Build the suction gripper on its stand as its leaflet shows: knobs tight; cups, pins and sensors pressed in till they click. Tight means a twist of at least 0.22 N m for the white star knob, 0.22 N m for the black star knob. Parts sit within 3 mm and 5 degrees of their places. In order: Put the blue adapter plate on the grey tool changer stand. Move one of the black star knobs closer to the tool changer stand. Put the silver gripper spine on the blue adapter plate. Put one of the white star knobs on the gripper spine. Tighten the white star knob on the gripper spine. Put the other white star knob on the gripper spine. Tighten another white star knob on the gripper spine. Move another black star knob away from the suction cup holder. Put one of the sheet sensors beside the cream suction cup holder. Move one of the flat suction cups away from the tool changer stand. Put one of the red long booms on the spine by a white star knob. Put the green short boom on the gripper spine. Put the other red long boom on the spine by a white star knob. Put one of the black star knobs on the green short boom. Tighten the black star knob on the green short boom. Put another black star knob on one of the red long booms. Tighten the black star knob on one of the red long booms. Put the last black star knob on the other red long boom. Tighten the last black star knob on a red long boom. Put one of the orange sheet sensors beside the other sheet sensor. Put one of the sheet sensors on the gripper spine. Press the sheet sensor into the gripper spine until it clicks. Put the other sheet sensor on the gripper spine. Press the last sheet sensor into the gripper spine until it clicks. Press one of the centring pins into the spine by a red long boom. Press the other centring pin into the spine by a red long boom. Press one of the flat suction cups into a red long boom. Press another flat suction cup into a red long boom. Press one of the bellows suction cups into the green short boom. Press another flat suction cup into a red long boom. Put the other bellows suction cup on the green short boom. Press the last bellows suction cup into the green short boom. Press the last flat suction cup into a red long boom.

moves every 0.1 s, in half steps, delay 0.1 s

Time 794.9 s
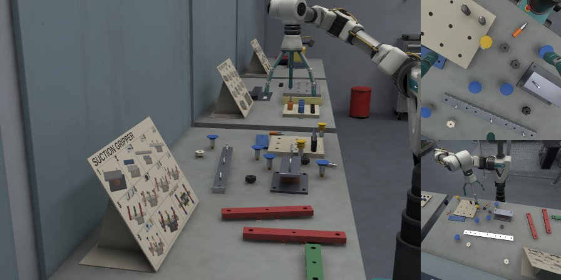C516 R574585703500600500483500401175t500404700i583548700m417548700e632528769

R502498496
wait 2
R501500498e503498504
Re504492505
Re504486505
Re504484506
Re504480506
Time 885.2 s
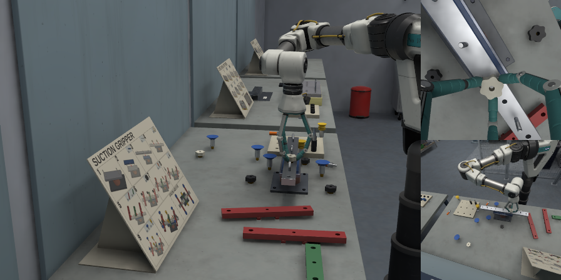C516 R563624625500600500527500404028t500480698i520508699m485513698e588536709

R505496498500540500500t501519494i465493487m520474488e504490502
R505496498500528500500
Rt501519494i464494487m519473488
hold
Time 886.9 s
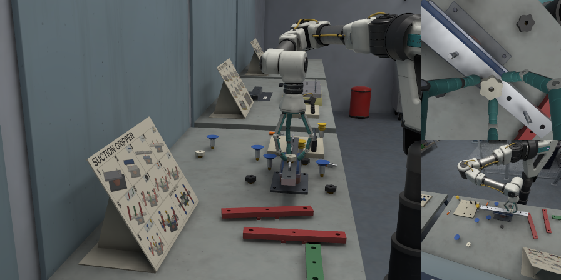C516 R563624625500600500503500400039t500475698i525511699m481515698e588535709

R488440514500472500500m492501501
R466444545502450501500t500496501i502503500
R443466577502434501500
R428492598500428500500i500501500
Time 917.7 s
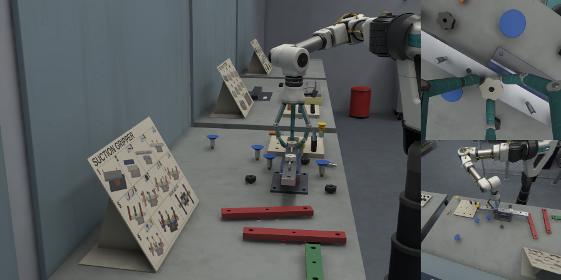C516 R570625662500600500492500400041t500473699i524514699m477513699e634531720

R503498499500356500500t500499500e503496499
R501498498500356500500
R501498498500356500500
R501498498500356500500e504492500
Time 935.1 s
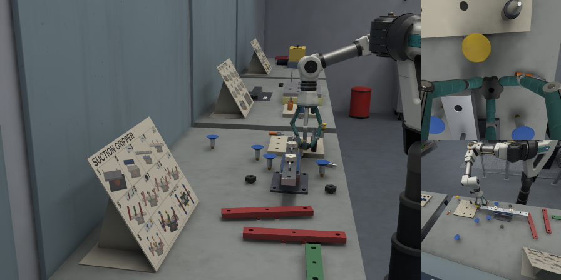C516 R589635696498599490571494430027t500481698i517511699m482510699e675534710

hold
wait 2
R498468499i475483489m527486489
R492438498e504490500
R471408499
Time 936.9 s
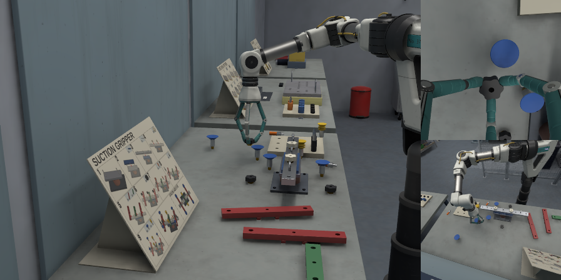C516 R534633699500600491571494430027t500481698i517511699m482511699e622533719

R413558503
R445564501
R473564500
R494554499
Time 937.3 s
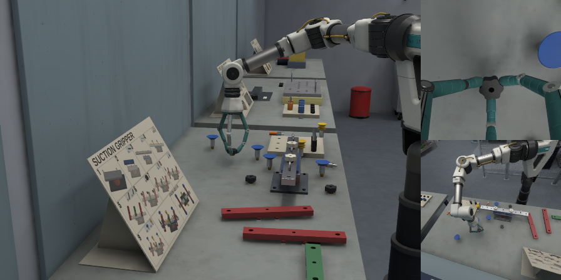C516 R520643700500600492572494430027t500481698i517511699m482511699e603534715

R501538498
R504520497502500501500
hold
hold
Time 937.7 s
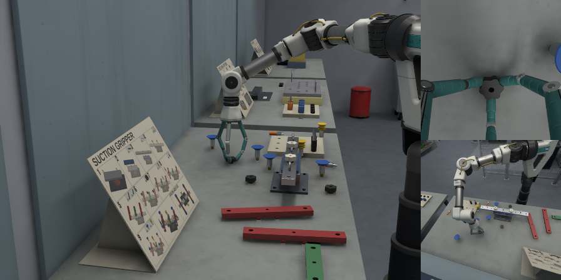C516 R519650700499600492571495430027t500481698i518510699m483511698e599536714

Ri474484488m526485489
hold
hold
R503498499t500509497i486492495m513492495
R503496499t500501500i500500501m501500500
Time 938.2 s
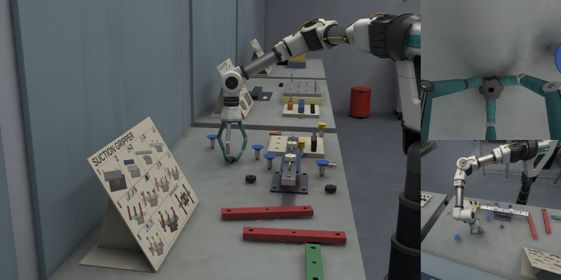C516 R519650700499600493572495430027t500480698i517510699m482510698e599536714

Rt500499500i501500500m499501500
R503494499t500499500i501501500m499501500
Rt500498500i501501500m499501500
Rt500498500i502501500m498501500
Rt500491500i508504500m493504500
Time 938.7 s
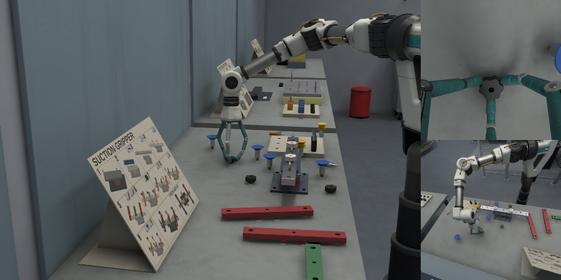C516 R519650700499600493572495430033t500478698i520512699m480512699e599536714

Rt500491501
Ri506503500m494503501
hold
Rt500499500
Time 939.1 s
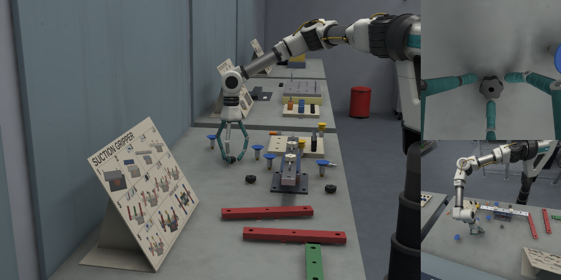C516 R519650700499600493572495430050t500469699i527516699m473516699e600535714

R504496497
R506496496
R508496497
hold
hold
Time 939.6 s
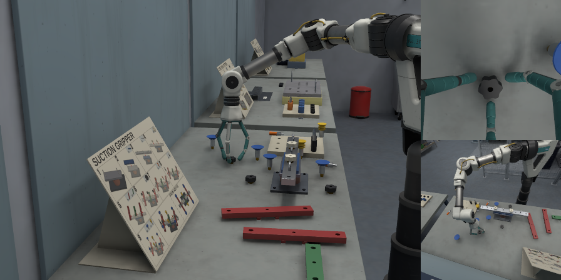C516 R520650700499600493572495430052t500468699i528516699m472516700e600535714

hold
R503466499500506500500
R504432497500514500500
R506394496501530498500
R517374497502546496500
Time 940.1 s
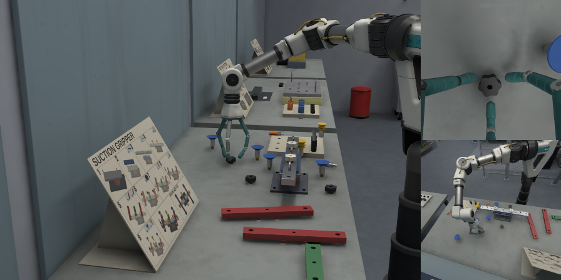C516 R520646700499600493569495428052t500468699i528516699m472516700e602535714

R549380500503560495500
R586400503503566495500
R622432508503566495500
R639458508503564495500
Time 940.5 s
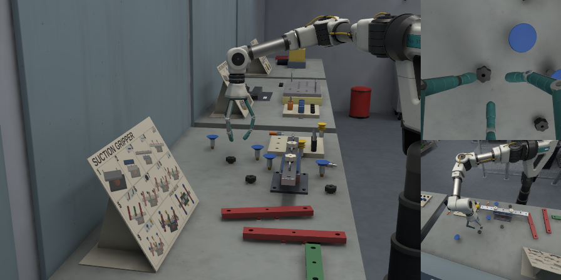C516 R526627700499600494545495411052t500468699i528516699m472516700e614532718

R648478506501562494500
R649486502501560494500
R650488496500558496500
R649488489502558496500
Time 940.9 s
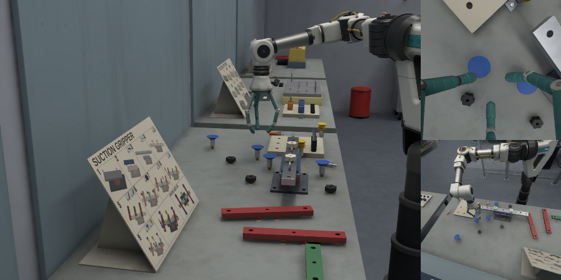C516 R550622702499600496510496401052t500468699i528516699m472516700e636529719

R650488480502558496500
R648490470502558496500
R643492461502558496500e653566450
R640500454502558496500e653586441
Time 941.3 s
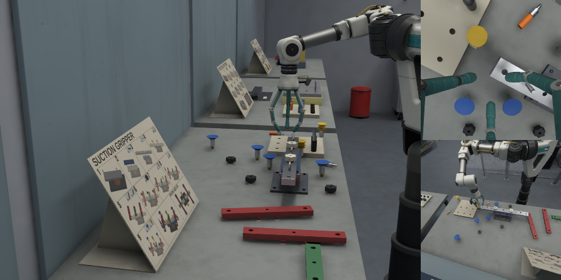C516 R574620700499600497476497403052t500468699i528516699m472516700e660523715

R630520452501564498500
R620546453502570496500e601506443
R589574462502568496500e543450473
R558594474502562496500e492432503
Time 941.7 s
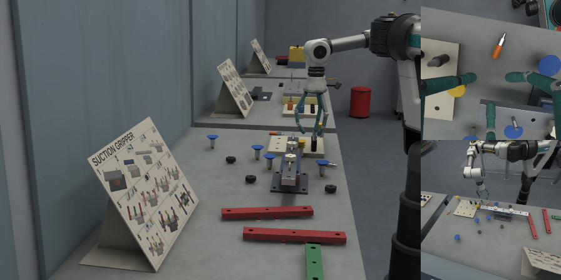C516 R597623693499600499443499418052t500468699i528516699m472516700e684532705

R530594486501550498500e460444522
R514578494501538498500e450464528
R504548497500522500500e458482521
hold
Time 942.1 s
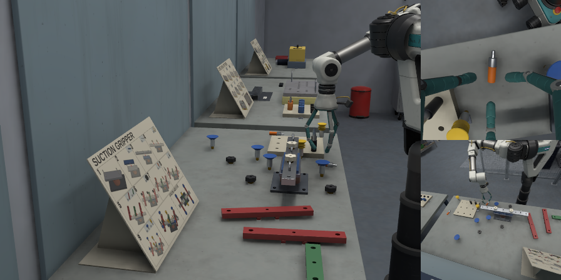C516 R605638690500600500420500439052t500468699i528516699m472516700e681522706

hold
hold
hold
hold
hold
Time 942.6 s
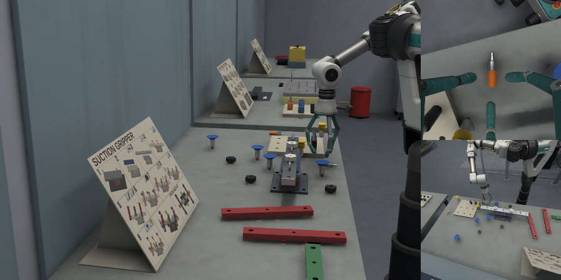C516 R605641690500600500418500443052t500468699i528516699m472516700e678521707

R497498496
R495498497
hold
hold
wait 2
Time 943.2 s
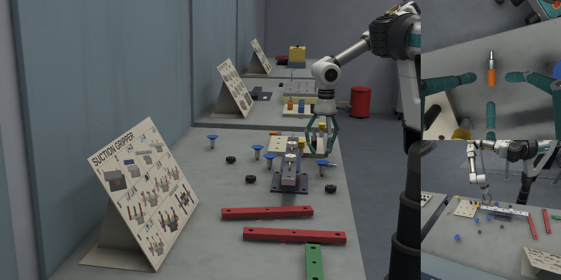C516 R604641690500600500418500443052t500468699i528516699m472516700e678521708

R498522495t500504500i496498500m504497500
R498544495i496497500m505497500
R498556495t500504500i496497500
R499552497i497498499m504498499
R499534497t500507499i491495498m509495498
